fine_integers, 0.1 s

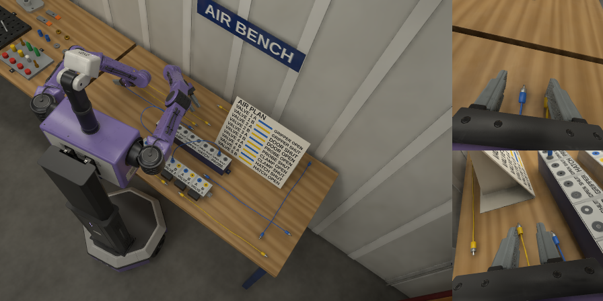R 548 -194 114, -25 -78 -57, -95 30 0, 30. L 550 271 63, 11 81 -57, 99 -13 0, 64. Base. Camera -434 -659 1657, 47 12 -87, 43 -90 11
54814,-19385,11428,13426,-18348,6947,2967,55002,27094,6345,-17688,-15488,-9203,6366,0,0,0

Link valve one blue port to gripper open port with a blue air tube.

54817,-19388,11428,13435,-18346,6941,2967,54950,26886,5426,-17769,-15421,-9242,2966,4,0,2
